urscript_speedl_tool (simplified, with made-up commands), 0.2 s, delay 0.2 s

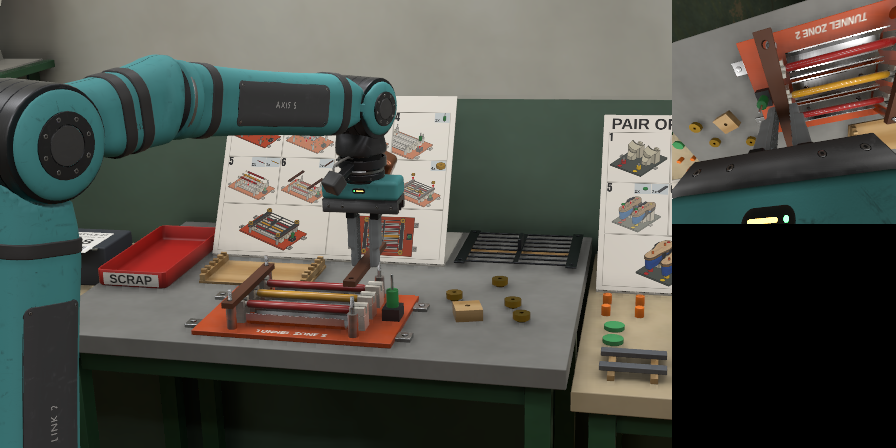R 22 498 1519, 0 100 0, -96 0 28, 17. Camera 598, -1 28 96, 100 4 0

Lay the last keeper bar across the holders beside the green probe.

speedl(in_tool([-0.001, 0.000, 0.039, 0.00, 0.00, 0.00]), a=5)
rq_move(255)
